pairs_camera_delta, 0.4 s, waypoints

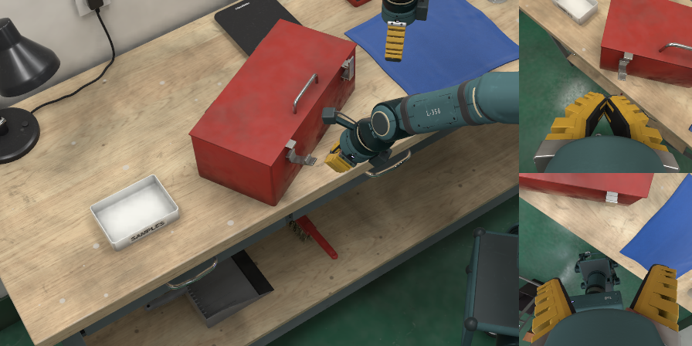R 286 -277 1794, 7 62 78, 23 -77 60, 87. L 150 -31 1671, -45 32 83, 44 -73 52, 0. Camera 1506, -7 -62 -78

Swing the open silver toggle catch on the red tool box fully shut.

R: position x=+0 y=+0 z=+0 | L: position x=-1 y=-5 z=+17 rotation rx=+1.1 ry=-1.8 rz=+2.5
